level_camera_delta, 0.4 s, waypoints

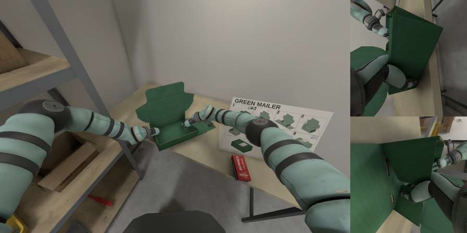R 68 585 521, -26 72 65, -85 15 -51, 0, tips 18 36 102, 17 45 105, 4 39 104. L -129 587 437, -23 83 50, -90 1 -43, 7, tips 12 -26 104, 17 -46 104, 3 -46 105. Base. Head -3 39. Camera 612, 0 71 71, 100 0 0

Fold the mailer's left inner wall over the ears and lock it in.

R499501501500500500500t501531481i498474485m501491494 L497495502503501501493t500497499i500498501m500502499 B500500500
